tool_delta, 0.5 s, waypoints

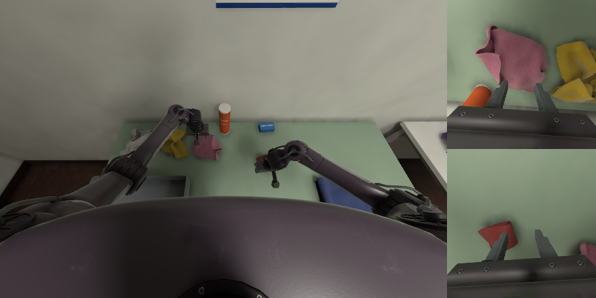R 198 723 261, -3 99 16, -99 0 -16, 50. L -130 715 453, 0 98 17, -100 0 -1, 50. Base. Head 0 62. Camera 853, 0 88 47, 100 0 0

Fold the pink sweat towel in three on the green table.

R499503500500499498500 L494492504500499500500 B500500500
